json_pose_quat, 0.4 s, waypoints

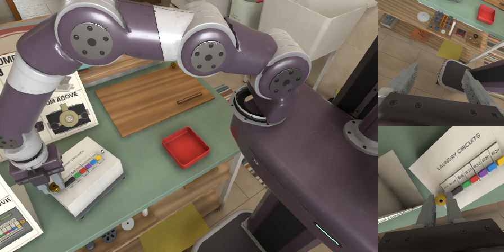R 523 -393 906, 0 0 -100, -99 16 0, 24. L 315 209 1030, 9 -63 -77, -98 -20 6, 94. Base. Camera 430 30 1489, -41 -52 -75, -82 57 5
{"right": {"position": [0.523, -0.393, 0.906], "rotation": [0.003, -0.649, 0.761, 0.000], "gripper": 0.024}, "left": {"position": [0.315, 0.209, 1.030], "rotation": [0.233, 0.736, -0.587, 0.244], "gripper": 0.094}, "base": [0.000, 0.000, 0.000]}

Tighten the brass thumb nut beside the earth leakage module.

{"right": {"rotation": [0.002, -0.300, 0.954, -0.001], "gripper": 0.000}, "left": {"position": [0.314, 0.209, 1.030]}}
